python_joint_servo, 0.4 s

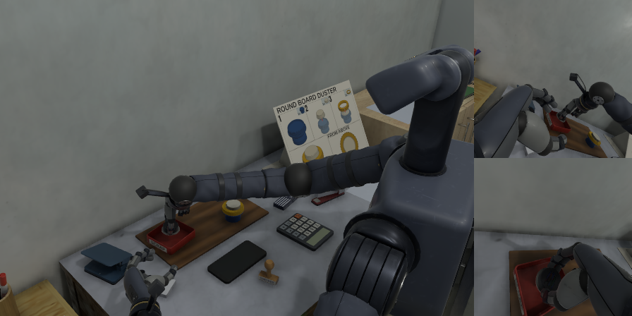R joints 59 0 -59 57 9 -93 98, 681 -49 824, 11 8 -99, 62 -79 1, 36, tips 15 21 124, 23 72 125, 6 73 125, -11 42 56, -22 42 51. L joints 5 32 -4 101 105 -43 6, 531 172 925, 7 -97 -21, -98 -3 -19, 50, tips 15 -15 124, 24 -79 125, 6 -79 125, -10 -41 66, -21 -39 59. Torso joints 662. Camera -23 788 1678, 43 -75 -50, -86 -51 1
right.servo_j([1.028, -0.005, -1.029, 0.992, 0.162, -1.615, 1.712])
right.gripper.move(0.036)
right.move_thumb(0.015, 0.021, 0.124)
right.move_index(0.023, 0.072, 0.125)
right.move_middle(0.006, 0.073, 0.125)
right.move_ring(-0.011, 0.042, 0.056)
right.move_little(-0.022, 0.042, 0.051)
left.servo_j([0.082, 0.561, -0.064, 1.764, 1.826, -0.751, 0.100])
left.gripper.move(0.050)
left.move_thumb(0.015, -0.015, 0.124)
left.move_index(0.024, -0.079, 0.125)
left.move_middle(0.006, -0.079, 0.125)
left.move_ring(-0.010, -0.041, 0.066)
left.move_little(-0.021, -0.039, 0.059)
torso.move(0.662)

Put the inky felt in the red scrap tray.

right.servo_j([1.001, -0.025, -1.039, 0.929, 0.139, -1.552, 1.730])
right.gripper.move(0.021)
right.move_thumb(0.016, 0.041, 0.119)
right.move_index(0.023, 0.063, 0.123)
right.move_middle(0.006, 0.062, 0.122)
right.move_ring(-0.011, 0.043, 0.056)
left.move_thumb(0.015, -0.014, 0.124)
